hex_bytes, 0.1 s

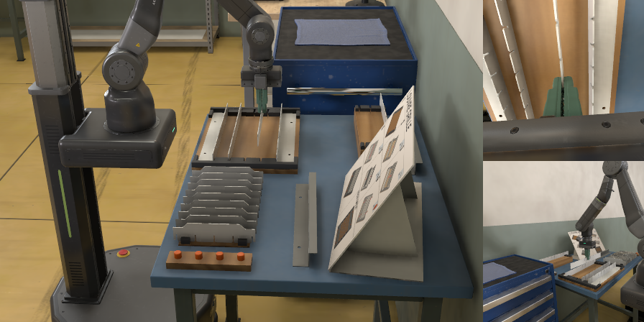R 38 745 1796, 1 100 3, 100 -1 -9, 1. Base. Camera 853, -1 45 89, 100 3 0

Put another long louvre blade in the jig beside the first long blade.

7F97AA876800800800FF7800800800
